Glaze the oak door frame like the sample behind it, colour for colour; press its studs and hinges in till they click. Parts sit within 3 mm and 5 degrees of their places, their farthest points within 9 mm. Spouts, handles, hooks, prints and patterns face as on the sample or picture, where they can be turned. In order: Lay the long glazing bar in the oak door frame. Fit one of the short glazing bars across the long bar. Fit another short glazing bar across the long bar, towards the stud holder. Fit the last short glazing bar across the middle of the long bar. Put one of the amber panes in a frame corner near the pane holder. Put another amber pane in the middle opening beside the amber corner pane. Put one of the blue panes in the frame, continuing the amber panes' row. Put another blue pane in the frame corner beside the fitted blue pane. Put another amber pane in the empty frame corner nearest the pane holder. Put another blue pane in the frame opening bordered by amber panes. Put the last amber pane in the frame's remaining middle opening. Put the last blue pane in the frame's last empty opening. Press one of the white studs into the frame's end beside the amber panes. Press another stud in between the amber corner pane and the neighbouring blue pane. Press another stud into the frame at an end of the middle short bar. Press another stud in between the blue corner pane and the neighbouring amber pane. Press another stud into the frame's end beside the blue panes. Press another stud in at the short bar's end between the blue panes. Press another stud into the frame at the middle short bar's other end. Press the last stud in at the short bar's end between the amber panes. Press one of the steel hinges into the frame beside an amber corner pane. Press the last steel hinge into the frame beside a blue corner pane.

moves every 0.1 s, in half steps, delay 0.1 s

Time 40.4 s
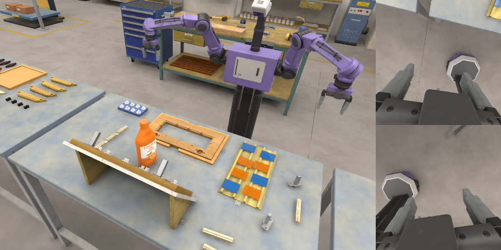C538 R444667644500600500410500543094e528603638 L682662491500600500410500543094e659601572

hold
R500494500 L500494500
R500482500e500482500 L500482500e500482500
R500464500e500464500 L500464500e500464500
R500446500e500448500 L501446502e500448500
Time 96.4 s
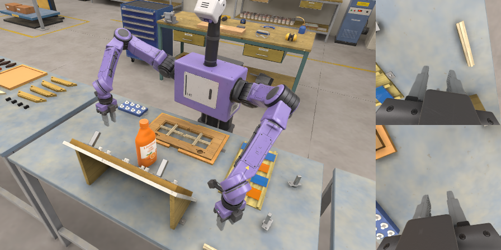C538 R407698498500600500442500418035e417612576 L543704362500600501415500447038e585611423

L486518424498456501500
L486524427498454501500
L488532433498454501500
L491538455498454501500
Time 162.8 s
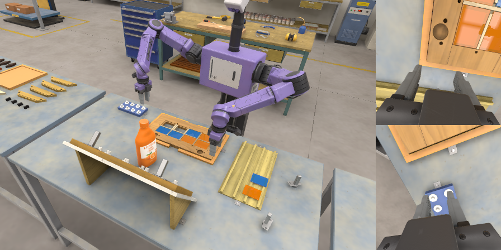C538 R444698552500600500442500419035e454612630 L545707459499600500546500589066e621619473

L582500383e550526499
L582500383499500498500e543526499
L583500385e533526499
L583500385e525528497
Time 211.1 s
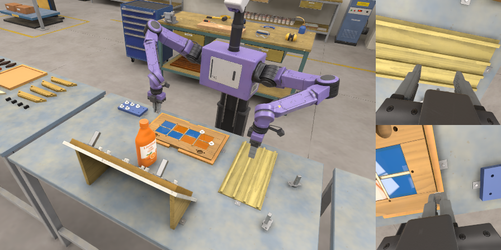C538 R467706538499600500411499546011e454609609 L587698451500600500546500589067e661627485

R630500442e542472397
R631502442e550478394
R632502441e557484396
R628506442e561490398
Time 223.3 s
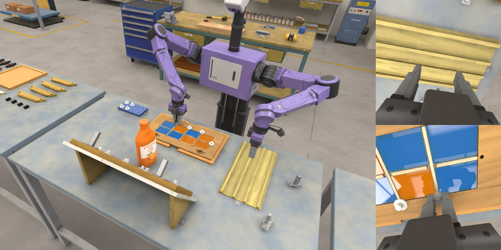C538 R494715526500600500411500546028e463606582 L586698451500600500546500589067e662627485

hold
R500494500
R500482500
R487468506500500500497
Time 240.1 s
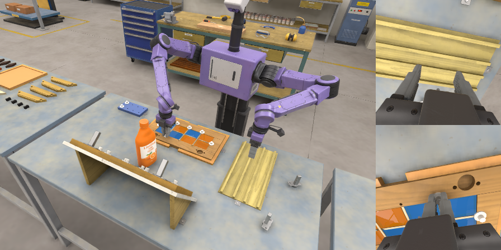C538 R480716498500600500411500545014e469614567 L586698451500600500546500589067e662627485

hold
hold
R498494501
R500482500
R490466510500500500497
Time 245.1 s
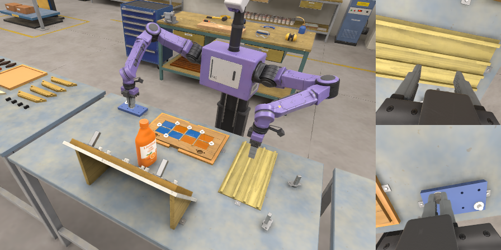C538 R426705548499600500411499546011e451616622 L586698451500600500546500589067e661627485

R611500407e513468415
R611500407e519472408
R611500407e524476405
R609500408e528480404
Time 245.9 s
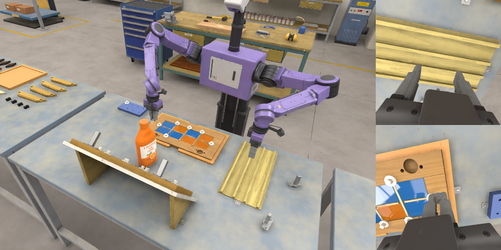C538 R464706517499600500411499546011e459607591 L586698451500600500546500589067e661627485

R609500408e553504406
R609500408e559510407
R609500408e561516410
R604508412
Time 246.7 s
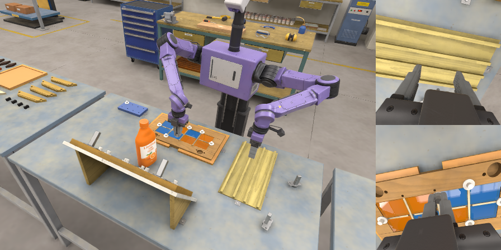C538 R497709489500600501411499546011e478611561 L587698451500600500546500589067e661627485

R502516499
hold
hold
hold
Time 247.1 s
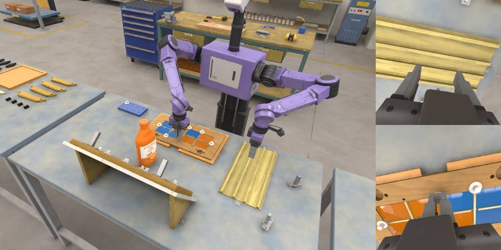C538 R498712489500600500411500546011e480613558 L586698451500600500546500589067e661627485

R499504498
R497508500
R497510500
R500510500
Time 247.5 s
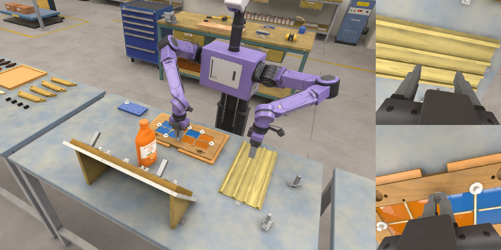C538 R498713489500600500411500546011e480614558 L587698451500600500546500589067e662627485

R500512500
R500514500
R500526500
R500538500
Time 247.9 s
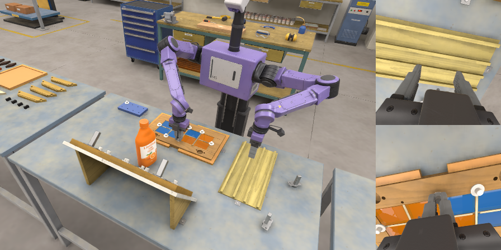C538 R498715489500600500411500546011e480615558 L587698451500600500546500589067e662627485

R500542500e497528490
R499550498
R497552500
R498548501
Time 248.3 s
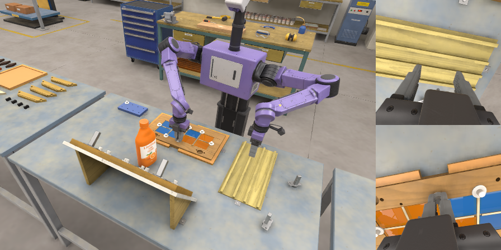C538 R498716489499600498411500546012e480616557 L587697452500600500546501589067e661627485

R494506492502500499500
hold
hold
L498500497
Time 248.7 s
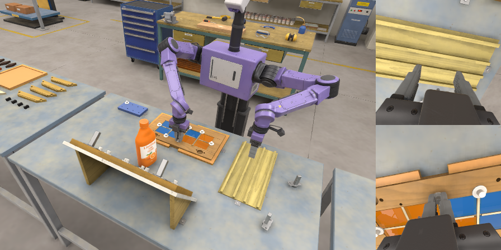C538 R498716489500600500411500546011e480616557 L587698451500600500546500589067e662627485

hold
hold
R496504491
R496500491
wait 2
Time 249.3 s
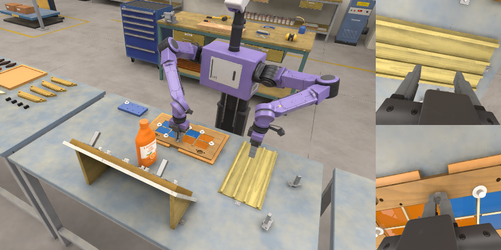C538 R498716489500600500411500546011e480616557 L587697451500600500546500589067e662627485

hold
R496498491498500501517
hold
hold
hold
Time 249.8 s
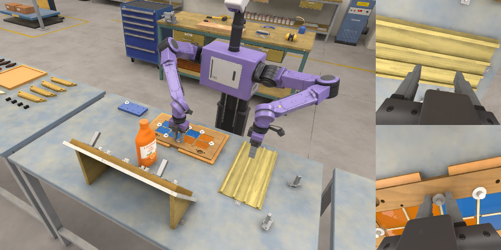C538 R497716488499600499411500546028e480616557 L587698451500600500546500589067e662627485

R500492503
R500480503
R491468509
R474460526500500500497
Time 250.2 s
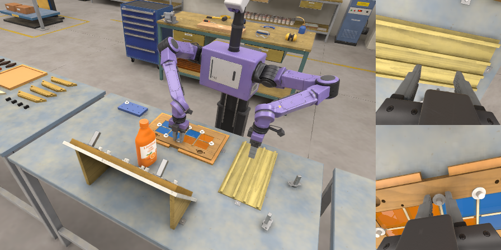C538 R497715488499600499411500546028e480615557 L587698451500600500546500589067e662627485

R453464551500500500497e459464553
R430474574e444466569
R414488590e437472581
R408496595e438478585
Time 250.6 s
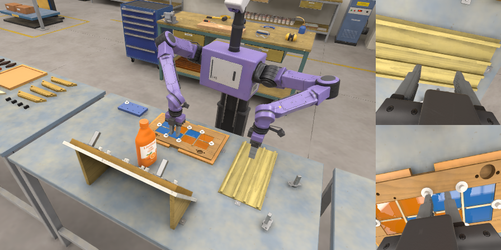C538 R491709494499600498411500546025e475610565 L587698451500600500546500589067e662627485

R404502597e443484589
R406502596e445490592
R407502597e449496595
R407500597
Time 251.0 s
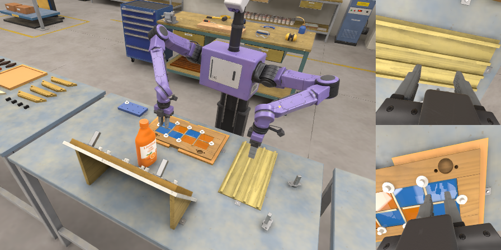C538 R475708510499600498411500546025e464606580 L587698451500600500546500589067e662627485

R406500599
R406502599e464510601
R406502599e468516604
R406502599e473522604
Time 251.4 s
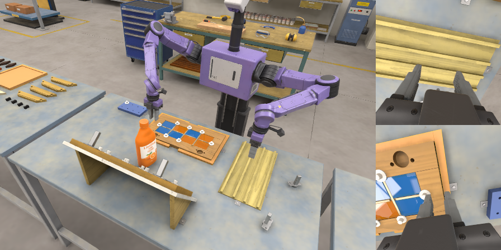C538 R459708527499600498411500546025e457606597 L587698451500600500546500589067e662627485

R404500597e481524602
R404500597e487530600
R404500597503500500500e490534597
R404502597e495538594
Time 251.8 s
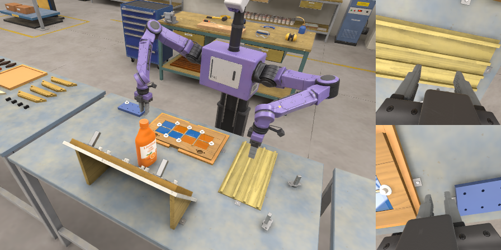C538 R443708543500600498411501546025e453610616 L587698451500600500546500589067e662627485

R404502597e499540589
R403502598e504544585
R404502600e507546576
R404502600e508546567
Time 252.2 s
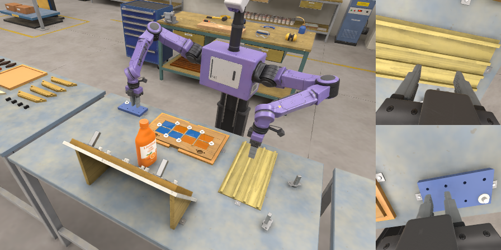C538 R427708559500600498411501546025e452618632 L587698451500600500546500589067e662627485

R413506591e508542553
R430514571e504534534
R453518548e500522514
R474514526e499512506
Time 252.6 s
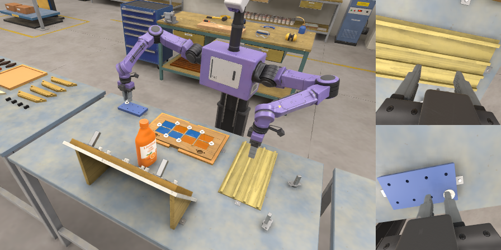C538 R412710574500600498411501545025e454625642 L587698451500600500546500589067e662627485

Re500506503
hold
hold
hold
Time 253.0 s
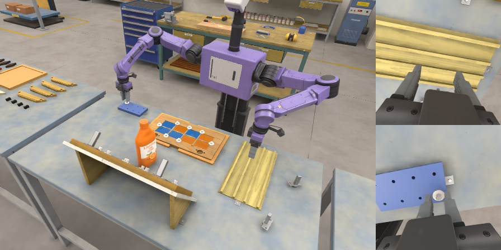C538 R409711578499600499411500546025e454627643 L587698451500600500546500589067e662627485

hold
R502516503502500499500
R505530507
R505532507
R502522503
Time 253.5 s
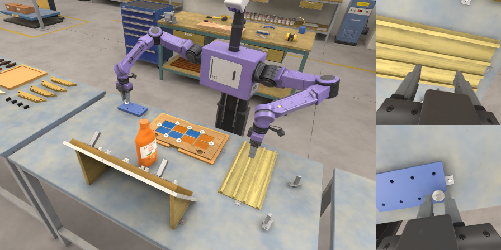C538 R410713578500600500411500546025e454628643 L587698451500600500546500589067e662627485

hold
hold
hold
R500500500500500500475
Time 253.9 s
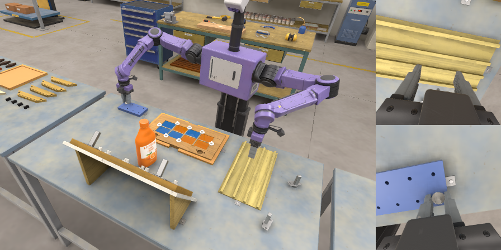C538 R410716578500600500411500546025e453628642 L587698451500600500546500589067e662627485

hold
hold
hold
R502494499
R508466494
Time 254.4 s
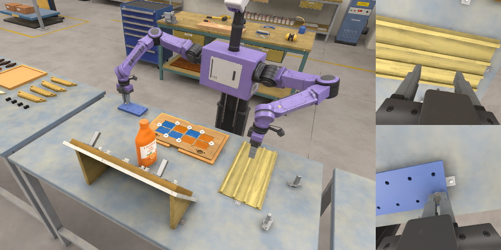C538 R410716578500600500411500546011e453628642 L587698451500600500546500589067e662627485

R517436483
R546432458e511436480
R575450432e505434462
R595476413e499442447
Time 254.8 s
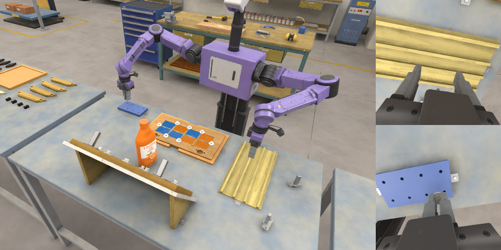C538 R414707574500600500411500546011e454623642 L586698451500600500546500589067e661627485

R601492404e495456437
R601500404
R604500405
R604500405e501460411
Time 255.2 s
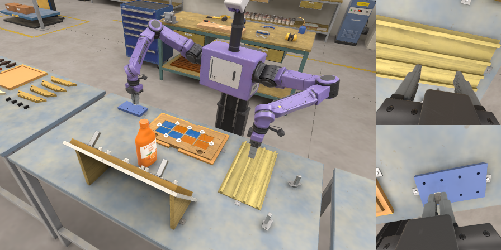C538 R431706559499600501411499546011e454613631 L586698451500600500546500589067e662627485

R606500403e505466406
R604500402e510470403
R604500402e516472398
R604500402e521476395
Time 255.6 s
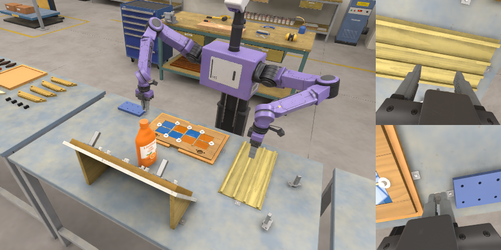C538 R448705542499600501411499546011e455607615 L587698451500600500546500589067e661627485

R604500402e528480394
R606500403e533486394
R604500402e539492396
R603498403e545496397
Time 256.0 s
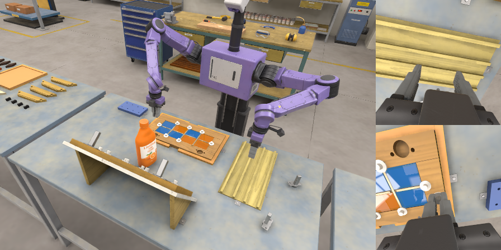C538 R466706526500600501411499546011e460603596 L587698451500600500546500589067e661627485

R603500403e549502399
R603498403e554508403
R604498402e558514405
R603498400e563518409
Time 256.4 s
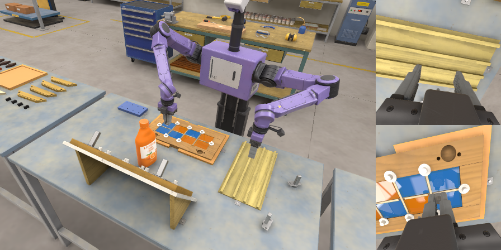C538 R483706510500600501411499546011e468602579 L587698451500600500546500589067e661627485

R603498400e565524412
R602500401e570530416
R603500403e573536419
R598506406e573544426
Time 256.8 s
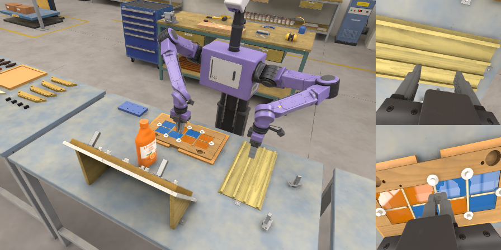C538 R501706493500600501411499546011e479606563 L587698451500600500546500589067e662627485

R588514416e561554435
R561528440e543552453
R532534465e522542469
R510528486
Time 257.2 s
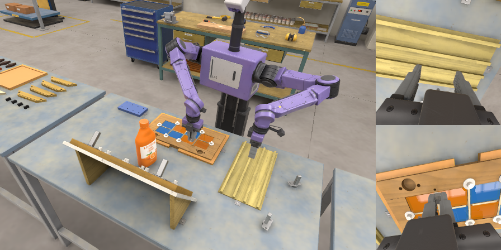C538 R515709481500600501411499545011e490615552 L587698451500600500546500589067e662627485

hold
hold
hold
hold
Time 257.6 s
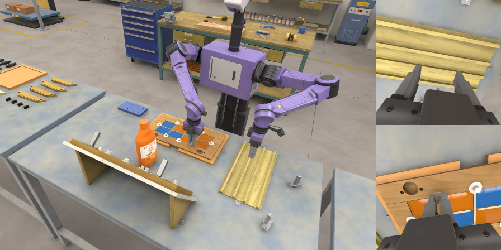C538 R516712480500600500411500546011e491618550 L586698451500600500546500589067e662627485

R499504498
R497508500
R498512501
R498510501
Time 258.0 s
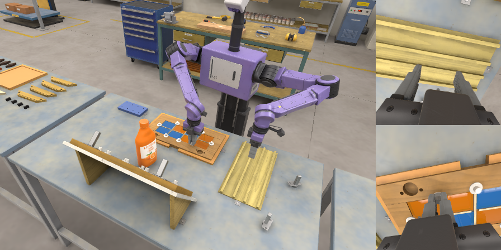C538 R515712479500600500411500546011e491618550 L587698451500600500546500589067e662627485

R500512500
R500514500
R500526500
R500536500
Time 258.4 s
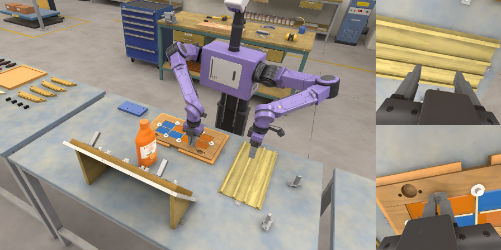C538 R515715479500600500411500546011e491619549 L587698451500600500546500589067e662627485

R500542500
R498548501
R498550501
R498546501
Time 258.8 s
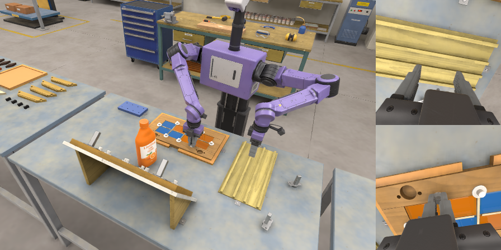C538 R515716479500600498411500546012e492620548 L587697452500600499546501589067e661626485

R498522501
R498500501
R498494501e493496505
hold
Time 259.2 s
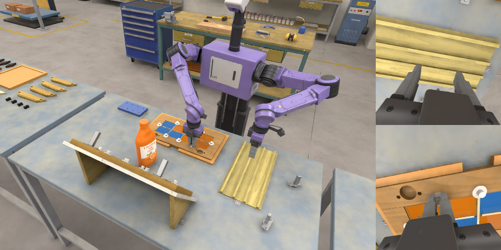C538 R515716479500600500411500546011e492620549 L587698451500600500546500589067e661627485

hold
hold
R500494500
hold
R500494500500500500517 L509500496500494500468
